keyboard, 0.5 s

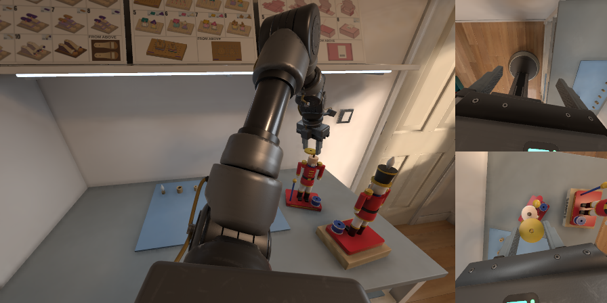R 349 326 642, 26 95 16, 52 0 -85, 49. L -403 132 -33, 0 100 0, 9 0 100, 110. Base. Head -85 28. Camera 636, 0 47 88, 100 0 0

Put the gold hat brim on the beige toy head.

R> d1 f2 x9
